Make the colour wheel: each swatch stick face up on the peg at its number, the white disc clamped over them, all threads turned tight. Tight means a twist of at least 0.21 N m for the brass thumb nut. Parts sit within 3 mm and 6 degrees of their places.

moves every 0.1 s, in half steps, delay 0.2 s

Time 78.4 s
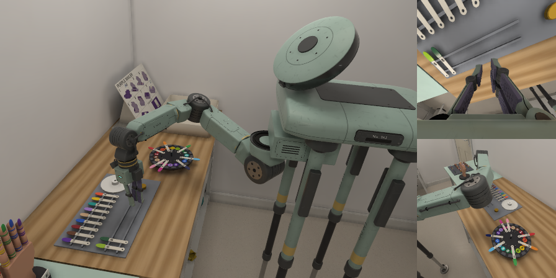C531 R447693460511599494554499584017e495634531

R471544413498464501500
R481554446498476501500
R489552473498488501500
R496538491
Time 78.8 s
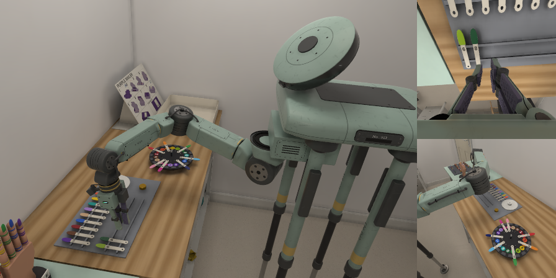C531 R439699434514599498520499598017e481639510

R497520499
R499508503
hold
R500500500
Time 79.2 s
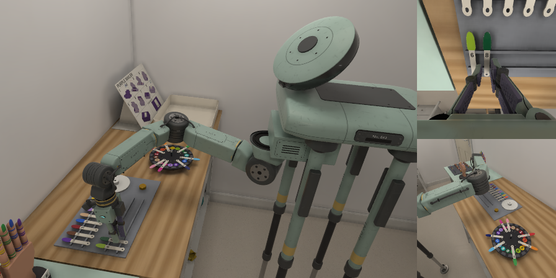C531 R438707430514599498515500599017e478643507

hold
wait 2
R500510500
R500518500500498500500
R500520500
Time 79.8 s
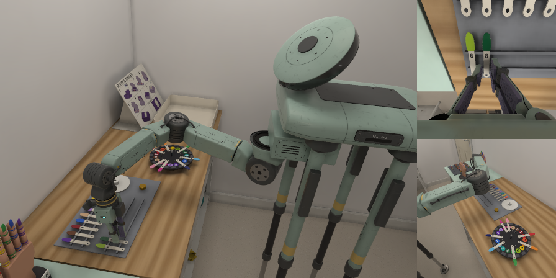C531 R438707430514599498515500599017e479643507

R500514500
hold
hold
R500504500500500500493
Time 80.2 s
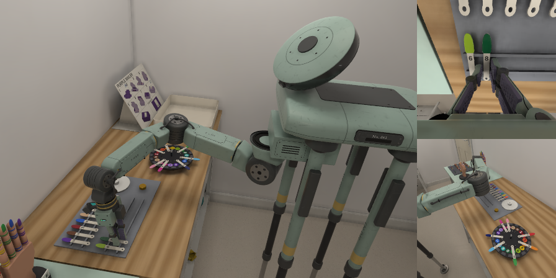C531 R438710430514599498514500599017e478645507

hold
R500504500500500500493
hold
R500502500
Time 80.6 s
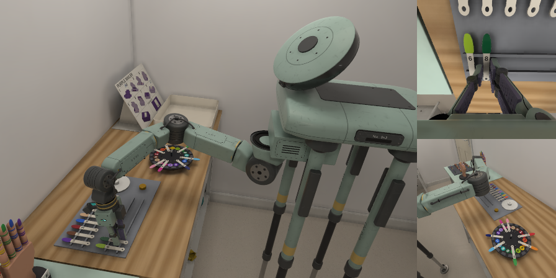C531 R438710430514599498514500599012e478645507

hold
R500502500500500500497
hold
hold
R500492500
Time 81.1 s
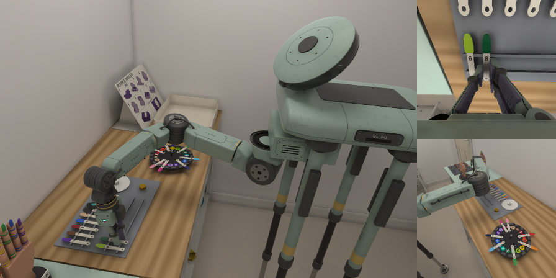C531 R438710430514599498514500599012e478645507

R501478502500502500500
R503456512500506500500
R509440528500514500500
R520434556501528502500
R529442584501542502500
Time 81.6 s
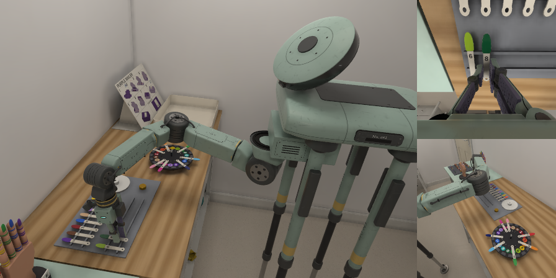C531 R438706431514599498516500599011e479643508

R538458607501554502500
R542476621501562502500e589476612
R544492627501564502500e598484608
R544500627500566500500e602488596
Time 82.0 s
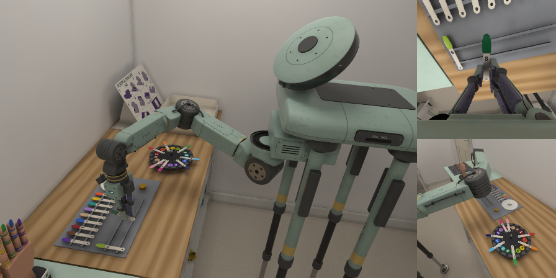C531 R444694447511599495542500591011e489634524

R545502626502564499500
R546500628502564499500
R545500629503564501500
R545500629504566499500
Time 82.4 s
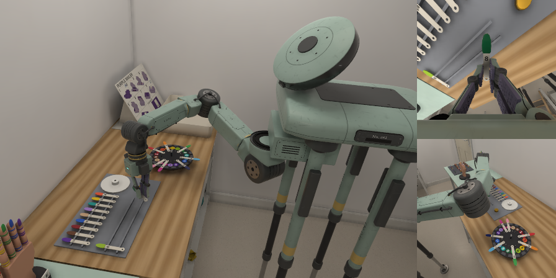C531 R452693470507599491575501566011e511631544

R544500627503564498500e614502545
R544500627502564499500e607528542
R545502629502564499500e609524533
R545500626504564499500e603504518
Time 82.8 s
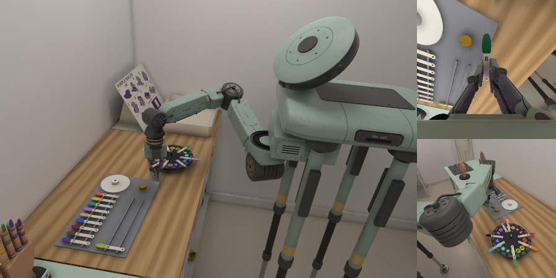C531 R462693499502600491598500520011e535628556

R545500626506564498500
R545500629503564498500
R545500629503564498500
R545500626503564498500
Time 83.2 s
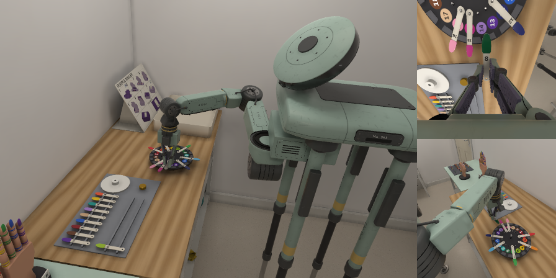C531 R471693526498600493597500474011e557631561

R544500624503564498500
R541502619503560498500
R533504596503548498500e528502496
R524510573502536499500
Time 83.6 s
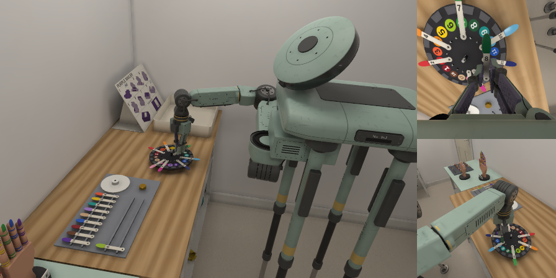C531 R479693549496600495578500438011e573629560

R513522542502522499500
R506532520502510499500
R501538504
R500536500
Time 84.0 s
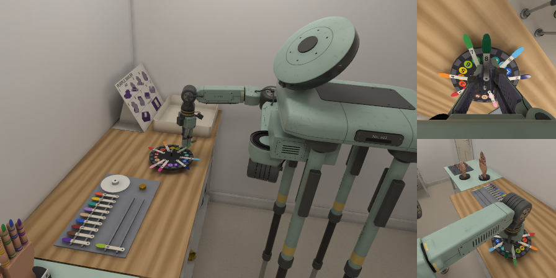C531 R486695568496600497554500416011e578630559

R501526497
R499516498
hold
R500502500
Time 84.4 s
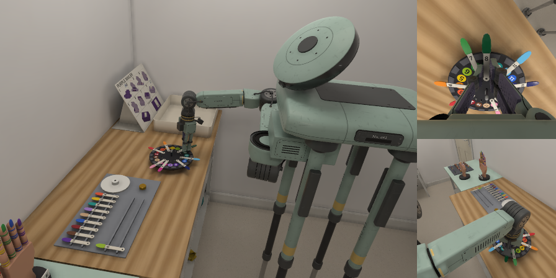C531 R486702569496600498553500415011e578633560

hold
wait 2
R499504498
R499508498500502500500
R499508498
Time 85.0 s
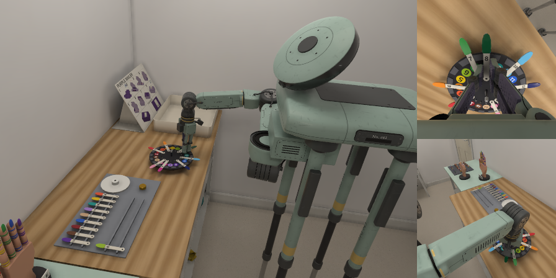C531 R486703569496600498553500415011e578633560

R500506500
R500504500
hold
hold
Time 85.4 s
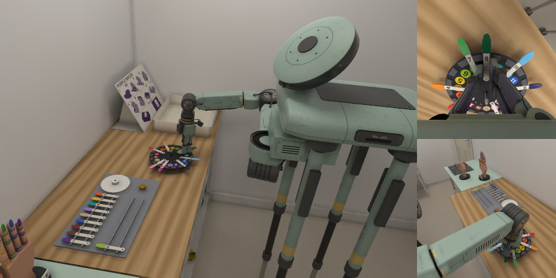C531 R486705569496600498552500415011e577634560

hold
R500500500500500500505
hold
hold
hold
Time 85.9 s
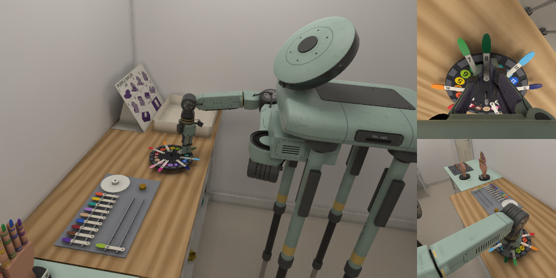C531 R486705569496600498552500415014e577634560

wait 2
R500492500
R499482498500498500500
R497466488500494500500
R491456472500486500500
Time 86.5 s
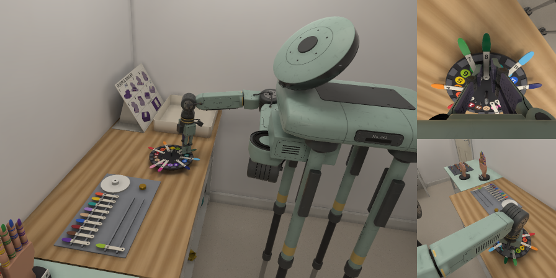C531 R486705569496600498552500415017e577634560

R480454441498472501500
R469462413498458501500
R461476387498446501500
R457490377498442501500e448504508
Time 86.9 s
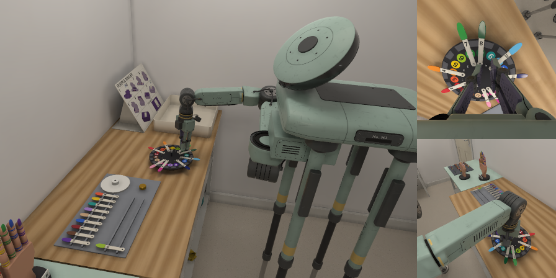C531 R483695560496600497564500423017e576630559

R454498370497438502500
R454500370497436502500
R456502368496436501500
R457500370496438501500
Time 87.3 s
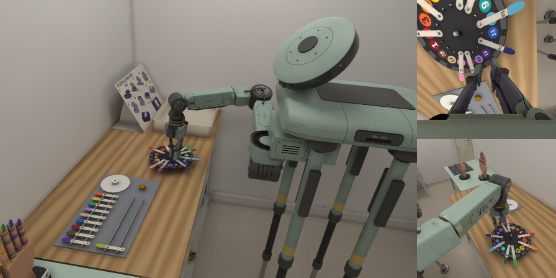C531 R474693534497600495590500457017e566629560

R456500368496438501500
R456500368497436499500e385514483
R456500368497436499500
R454500370496438501500
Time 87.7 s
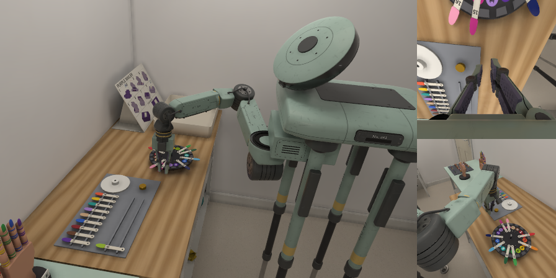C531 R465693507500600492600500500017e546630559

R455500371496438501500
R455500367496436501500
R455500371497438499500
R454500370497438499500e386518415
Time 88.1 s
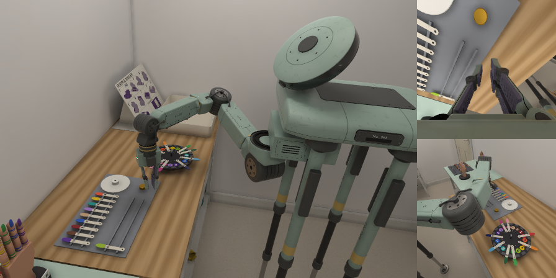C531 R457693483505599491592499540017e520632551

R454500370497438499500e393518403
R455502371497438499500e403520397
R456506373497438499500
R456512373497438499500
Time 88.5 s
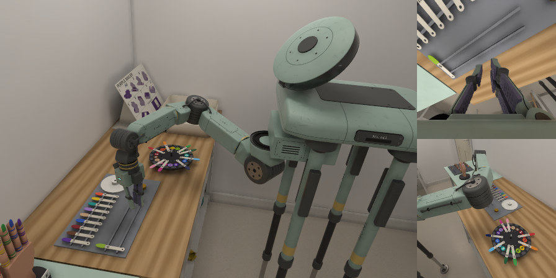C531 R447693453510599493561499579017e496635533

R462530388498446501500
R469544410498458501500
R479552447498474501500
R488550474498486501500
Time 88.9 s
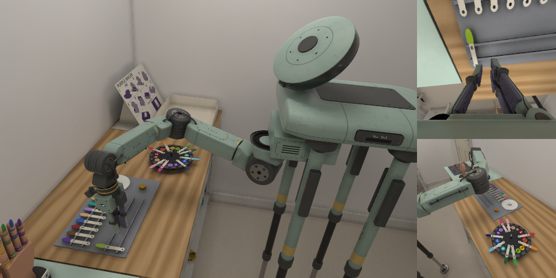C531 R439698428514599497524500597017e480640509

R494538492
R497522499
hold
hold
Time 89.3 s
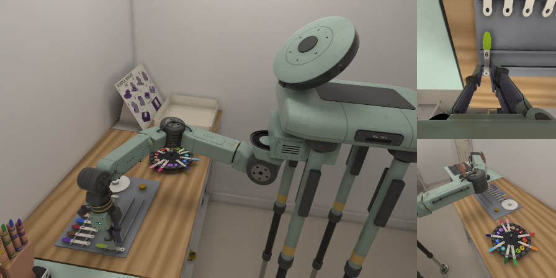C531 R437706422514599498514500599017e476645501

R500500500
R500500500
R500502500
R500510500
R500518500
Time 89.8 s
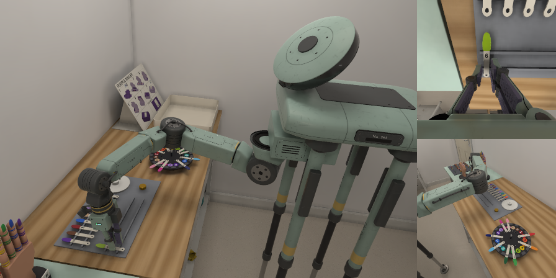C531 R437707423514599497515500599017e476646501

R500520500
R500514500
hold
hold
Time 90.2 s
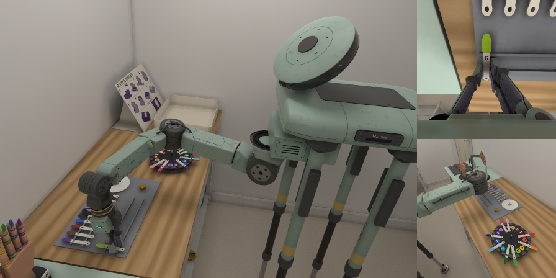C531 R437710423514599497515500599017e476647501

R500504500500500500493
hold
hold
hold
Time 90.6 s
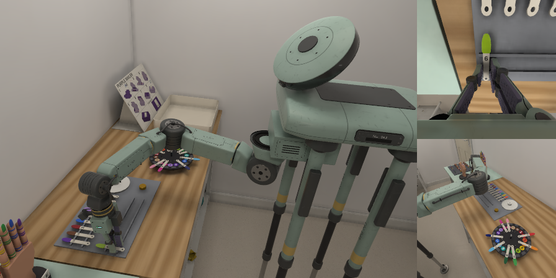C531 R437710423514599498515500599013e476647501

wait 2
R499492498
R500480500
R503458512501504502500
R508440531501510502500
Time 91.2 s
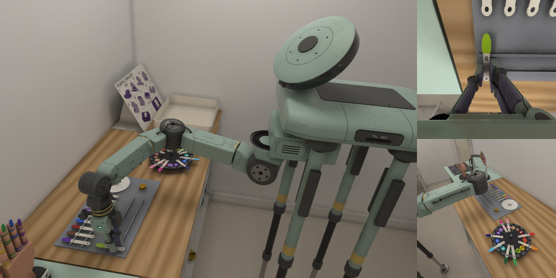C531 R437709423514599498515500599012e476647501

R516432564500520500500
R524440594500530500500
R531460619501540502500e561480610
R535476635501546502500e578486621
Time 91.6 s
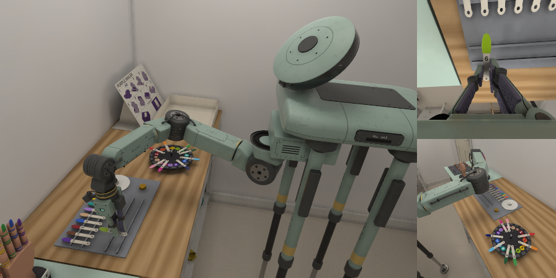C531 R439698432513599497524500597012e479641507

R535492640500546500500
R536498642500546500500
R536500642503546501500
R538500643503546501500
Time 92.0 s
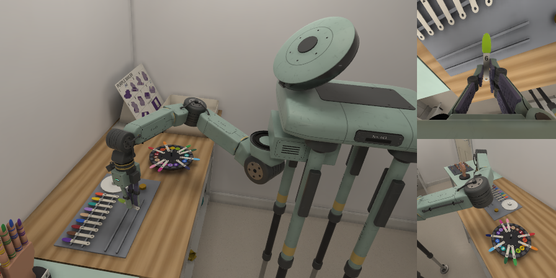C531 R445693456510599493550501587012e494637531

R537500639503544501500
R536502642503546501500e610502564
R535502640503546501500
R536502644502546499500
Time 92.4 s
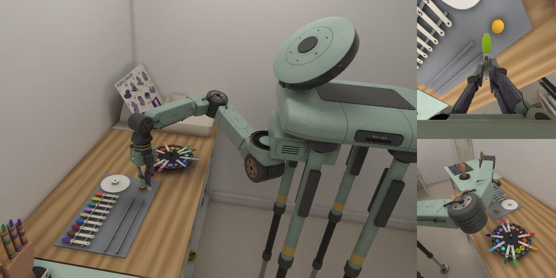C531 R454693488505600492578501563012e517635550

R536500642503544498500
R535500640504546499500
R535500640504546499500
R536500642504546499500e580504512
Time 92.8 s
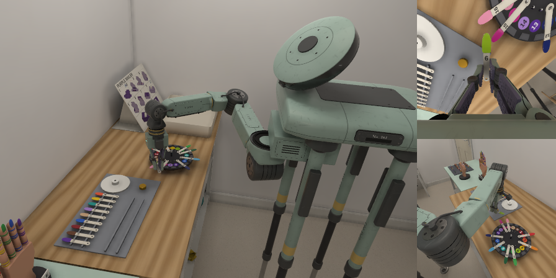C531 R461693518503600492594500534012e539636560

R538500643504546499500
R538500643503546501500
R535500640503544501500
R534502631504542499500
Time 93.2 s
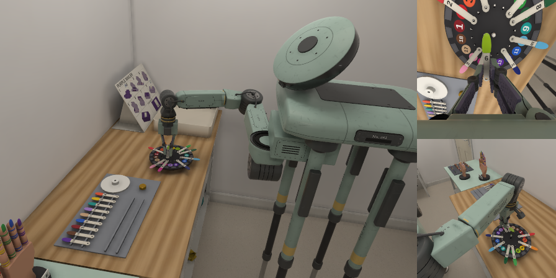C531 R468693547500600493600500501012e556636562

R527504609503536498500
R519510579502526499500
R512522547503516501500
R504532521
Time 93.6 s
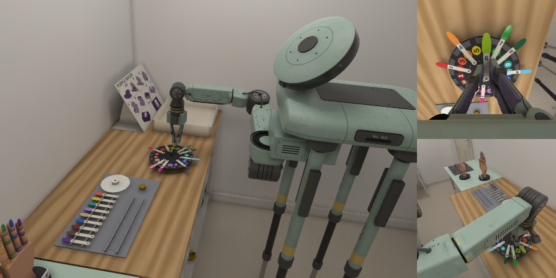C531 R475694572499600495596500474012e565636563

R501536504
R499536498502500499500
R499528498
R499516498
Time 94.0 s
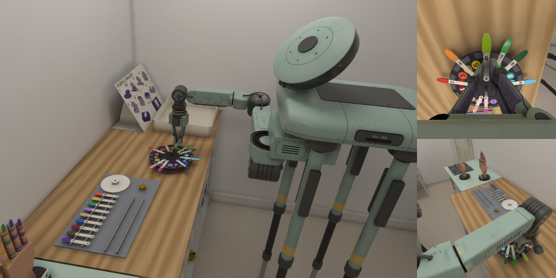C531 R476700577498600496595500469012e566639563

hold
hold
hold
hold
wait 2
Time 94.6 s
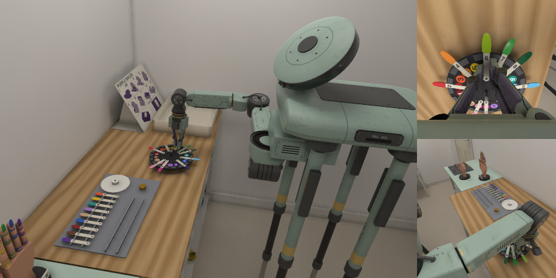C531 R476703577499600496595500469012e566641564

hold
R502502499
R502506499
R502510499500502500500
R500508500
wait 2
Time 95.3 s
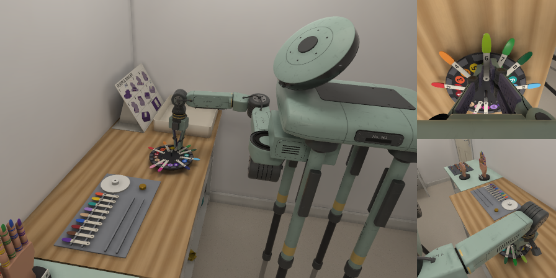C531 R476704576499600496595500469012e566641564

hold
hold
R498500501
hold
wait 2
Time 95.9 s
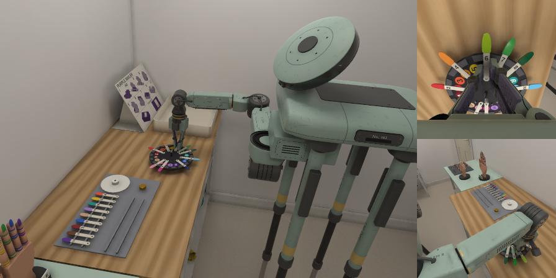C531 R476705577499600496595500468012e566641564

R500500500500500500505
hold
hold
hold
hold
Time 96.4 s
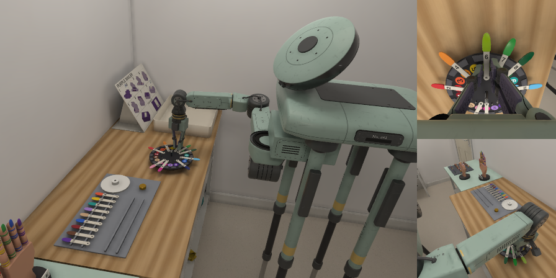C531 R476705577499600496595500468017e566641564

hold
R500492500
R499482498500498500500
R493466490500494500500
R483456475498486501500
R467454450497472499500e470488498
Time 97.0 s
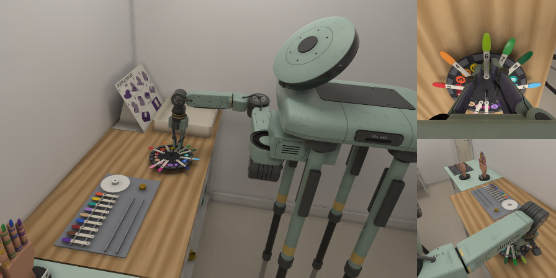C531 R476703576499600496595500469017e566640563

R450462425497458499500
R434478404497448499500
R427492395497442499500
R426498388496438501500
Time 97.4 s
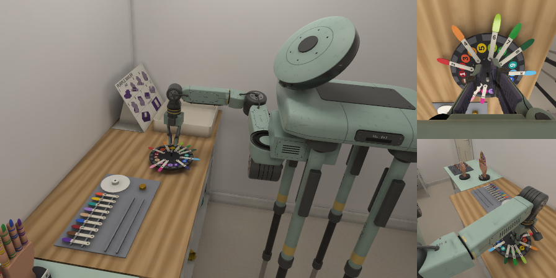C531 R469694567499600495599500487017e560638563

R426500388496438501500
R425500387497438499500
R425500387497438499500
R425500391496438498500
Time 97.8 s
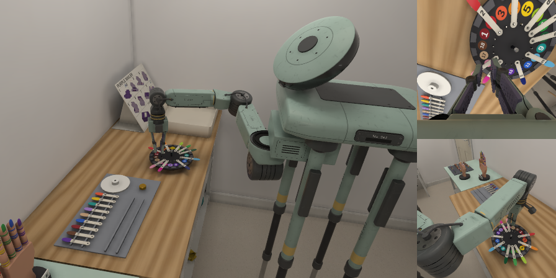C531 R454693544502600493595500530017e542638561

R425500391496438498500
R424500385496436498500
R427502390497440499500
R426506388497438499500
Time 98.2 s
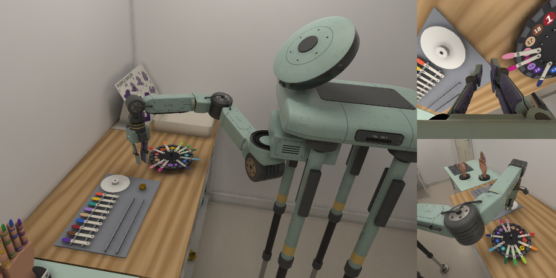C531 R439693521508599493572499569017e520639553

R426514393499440498500
R434530404499446498500
R446544423500456500500
R465552451500472500500
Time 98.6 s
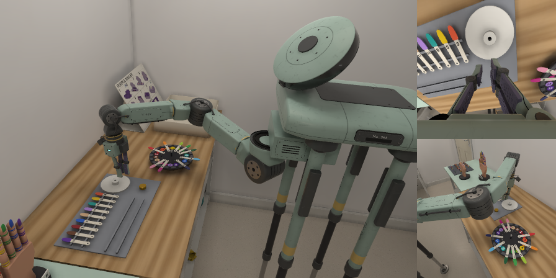C531 R426694501512599495541500591017e499641537

R483550478498486501500
R496538493
R499522498
R500508500
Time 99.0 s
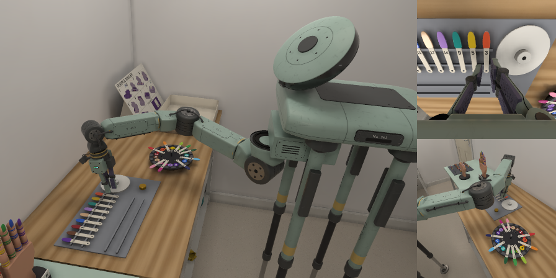C531 R416704486515599498514500599017e488646527

hold
hold
hold
R499510503
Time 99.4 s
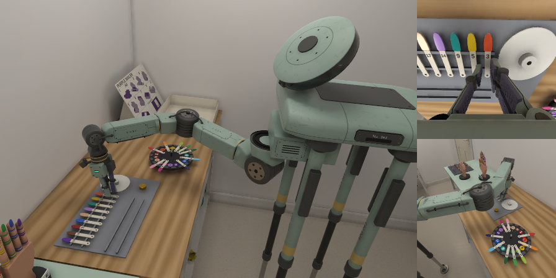C531 R416707486514599498514501599017e488648527

R499520503500502500500
R499520503
R500514500
hold
hold
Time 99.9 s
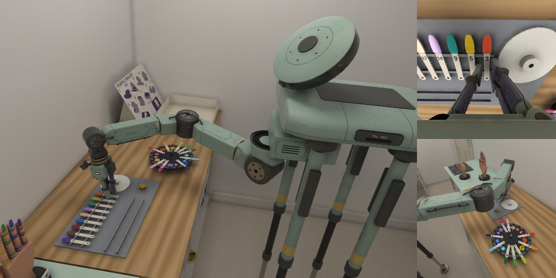C531 R416709486514599497515501599017e489649528

R500502500502500499492
hold
hold
hold
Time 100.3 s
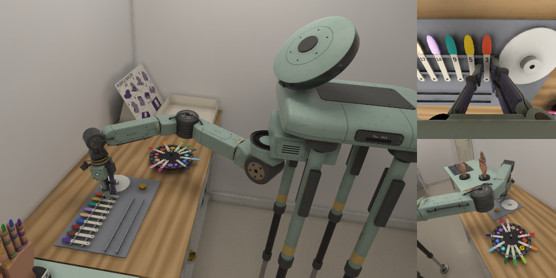C531 R416710486514599497515501599017e488650527

hold
hold
hold
R500490500
R501478502
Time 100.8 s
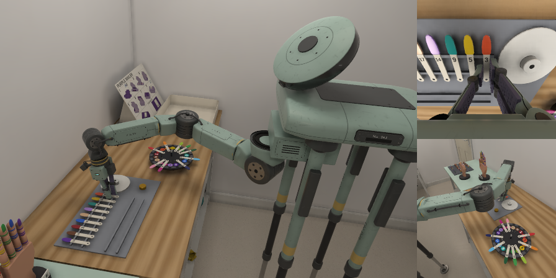C531 R416710487514599498515500599012e488650527

R506456513499502503500e511486512
R513442527499506503500
R528436556499514503500
R542440585501520502500
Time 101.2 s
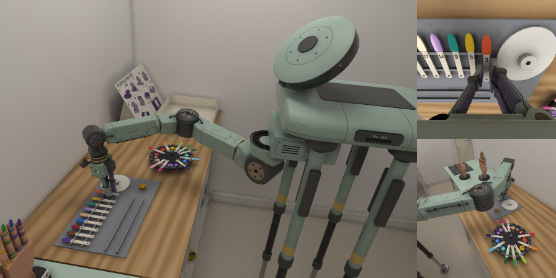C531 R416706487514599498515500599011e489648528

R554456613501526502500
R560476626501528502500
R562492627499530503500
R562498627501530502500
